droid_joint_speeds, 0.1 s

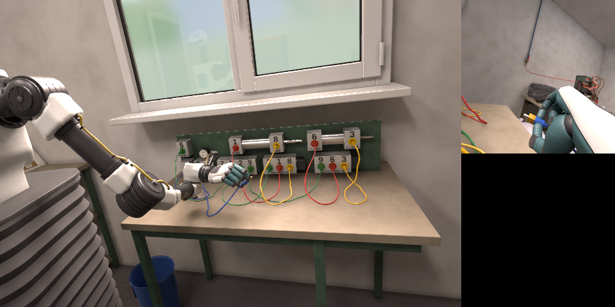R joints -2 33 73 -46 -109 134, 233 -643 111, -19 -79 -58, -59 -38 71, 1, tips 18 35 105, 19 56 108, 7 45 63, -10 43 56, -22 42 51. Torso joints 335. Base. Camera -593 -681 478, 95 10 -29, 6 -99 -14

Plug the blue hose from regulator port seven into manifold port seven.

[0.12, -0.41, 0.37, -0.45, 0.00, -0.40, 1.00, 0.000, 0.000, 0.000, 0.000, 0.000, 0.000, 0.000, 0.000, 0.000, 0.000, 0.000, 0.000, 0.000, 0.000, 0.000, 0.000, 0.000, 0.000, 0.00]
